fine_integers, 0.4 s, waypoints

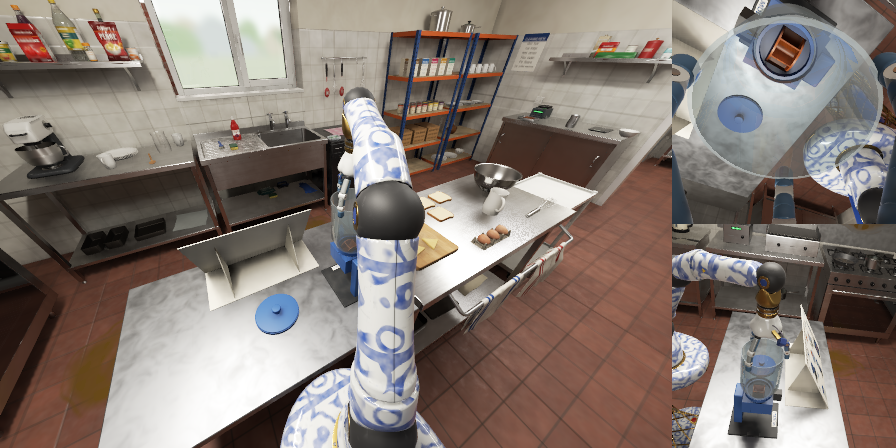R 485 -217 366, 1 0 -100, -100 -1 -1, 132, tips 0 -73 148, 65 37 148, -64 37 148. Base. Camera 15 108 714, 69 -39 -61, -49 -87 0
48501,-21719,36583,-22250,22132,-76,13216,0,-7333,14793,6484,3700,14773,-6424,3725,14785,0,0,0

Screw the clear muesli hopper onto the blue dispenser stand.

48514,-21731,36486,-28541,13129,-188,13920,0,-7777,14797,6668,3827,14866,-6637,3909,14875,2,1,0
